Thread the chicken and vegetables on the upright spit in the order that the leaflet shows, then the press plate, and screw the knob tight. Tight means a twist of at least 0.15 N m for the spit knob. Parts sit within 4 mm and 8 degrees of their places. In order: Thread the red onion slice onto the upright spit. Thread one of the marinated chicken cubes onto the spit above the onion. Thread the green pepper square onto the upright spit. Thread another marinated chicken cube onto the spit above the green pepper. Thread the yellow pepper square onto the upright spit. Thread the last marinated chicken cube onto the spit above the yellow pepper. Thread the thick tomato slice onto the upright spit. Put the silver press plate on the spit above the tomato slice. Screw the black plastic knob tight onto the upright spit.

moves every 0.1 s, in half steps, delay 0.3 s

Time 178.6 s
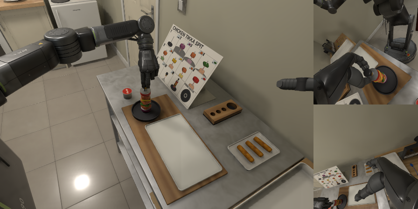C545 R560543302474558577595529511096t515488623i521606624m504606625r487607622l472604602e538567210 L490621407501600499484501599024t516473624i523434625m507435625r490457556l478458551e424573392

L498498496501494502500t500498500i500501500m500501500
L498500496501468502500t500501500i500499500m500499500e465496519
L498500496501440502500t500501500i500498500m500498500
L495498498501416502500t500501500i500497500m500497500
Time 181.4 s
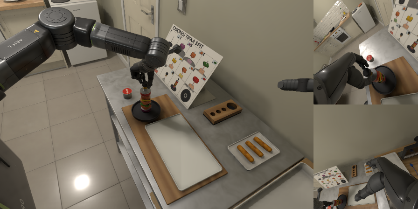C545 R561543302474558578595529511096t515488623i521606624m504606625r487607622l472604602e538567210 L490621407501600500562500421032t515475624i524428625m506429625r490460565l479461559e428558389

Lt500497500i500504500m500505500
Lt500497500i500504500m500505500
Lt500497500i500499500m500499500
Lt500498500i500501500m500501499
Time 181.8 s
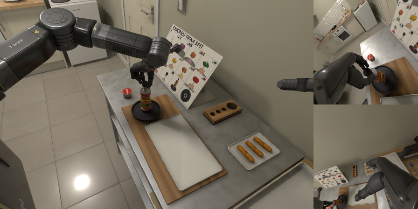C545 R561543302474557578595529511096t515488623i521606624m504606625r487607622l472604602e538567210 L490621406500600500562500422028t515474624i524431625m506431625r490460566l479461560e428558389

Lt500494499i499503500m500504499r500500498l500500498
Lt501491498i499506499m500507498r500500497l501500497
L498500501500504500500
L498500501500528500500t501490497i500506498m500507498r500500497l501499497
L498498501500556500500r500500497
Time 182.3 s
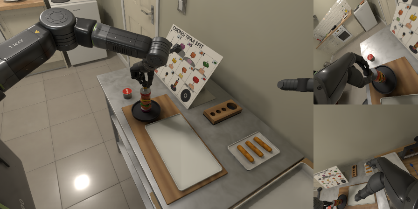C545 R561543302474557578595529511096t515488623i521606624m504606625r487607622l472604602e538567210 L490621406500600500562500422024t515472624i523432626m506433625r490460564l479461558e428558389

L498498501500582500500l500500498e437480525
L498498501500598500500i499505499r500500497l500500498
L498498501500604500500
L498498501499604498500r500499497l500499498e406498526
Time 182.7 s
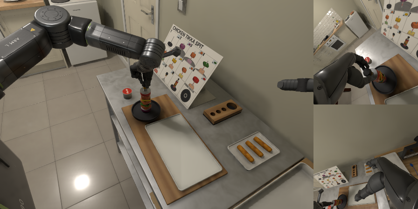C545 R561543302474557578595529511096t515488623i521606624m504606625r487607622l472604602e538567210 L490621407500600500529500404024t515472624i524433625m506434625r490460561l479460555e420556392

L499498498499606498500
L499498498499604498500
L499498498499598498500t501488497r499499498l500499498e430516511
L499498498501590497500e449502504
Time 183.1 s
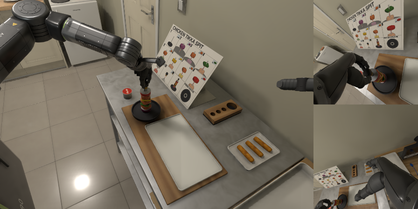C545 R560543302474557578595529511096t515488623i521606624m504606625r487607622l472604602e538567210 L489621407499600500454500411024t515472624i523434625m506434625r490459558l479459553e401556398

L499498498501584497500
L499498498500578500500t500489497r500498499
L501498497500574500500
L501498497502572499500
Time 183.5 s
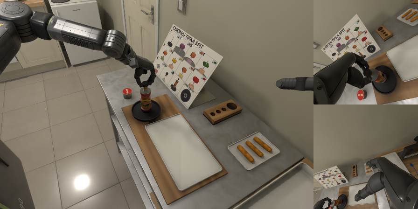C545 R560543302474558578595529511096t515488623i521606624m504606625r487607622l472604602e538567210 L489621407500600500406500465024t516472624i523434625m506434625r490458556l478458551e390557399

L498498496502576499500t499490498i500503500m500504499e511554506
L498498496500580500500t499488498
L499498498498586501500t499488497i500504499
L499498498500596500500
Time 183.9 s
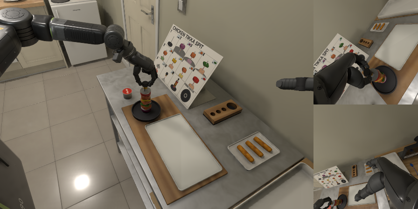C545 R560543302474558577595529511096t515488623i521606624m504606625r487607622l472604602e538567210 L490621407500600501401500511024t516473624i523434625m506435625r490457555l478458551e390565400

L498500496500602500500m500505498
L498500496500606500500
L498498496500598500500
L498498496501588502500
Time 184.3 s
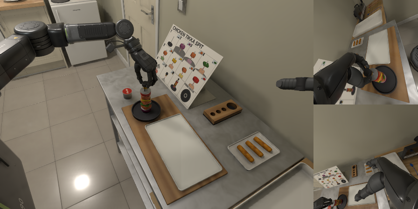C545 R560543302474558577595529510096t515488623i521606624m504606625r487607622l472604602e538567210 L490621407500600500429500571023t516472624i524433625m506434625r490457555l478458551e403572399

L497498495501560502500
hold
L497498497503508501500t497488497m500504499
hold
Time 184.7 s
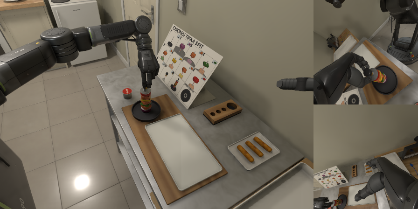C545 R561543302474558577595529511096t515488623i521606624m504606625r487607622l472604602e538567210 L490621407501600499481501598024t517473624i524434625m506435625r490457555l478458551e423573392

hold
Lt497489497
L498498496502498504500t499495499i500502500m500502499
L498500496502492504500t501500500i500499500m500499500
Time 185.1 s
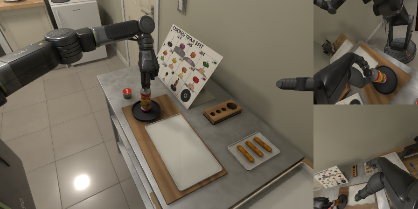C545 R560543302474558578595529511096t515488623i521606624m504606625r487607622l472604602e538567210 L490621407501600499484501599024t516473624i524434625m506435625r490457555l478458551e425573392

L498500496503466501500t500501500e456492520
L497500499503436501500t500501500i500498500m500498500
L496498500500410500500t499501500i500497500m500497500
L496498500499394498500t500502500i500496500m500496500
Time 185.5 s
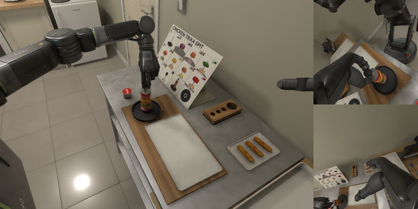C545 R561543302474558578595529511096t515488623i521606624m504606625r487607622l472604602e538567210 L490621407500600500474500597027t517475624i524433625m506434625r490457555l478458551e421572394

L496496500499396498500t500505500i500495500m500493500r500501502l500501501e395488520
L497496499499402498500i500496500m500495500r500502506l500502505e416468508
L499496498501410497500t499502500r500502504l500501504
L499498498502418499500r500502507l501501506
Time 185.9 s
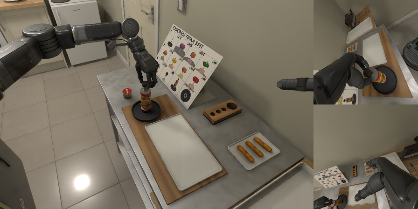C545 R560543302474558578595529511096t515488623i521606624m504606625r487607622l472604602e538567210 L490621407500600500418500557034t516478624i524429625m506429625r490457556l478459551e399571400

L499496498500424500500t499498500
L497498499499424498500t500496500i500501500m500501500r500501505l501501504
L497498499499424498500t501488498i499505500m500505499r500500501l500500501e498466496
L499496498501440497500t500497500i500501500m500501500r500500501l500500501
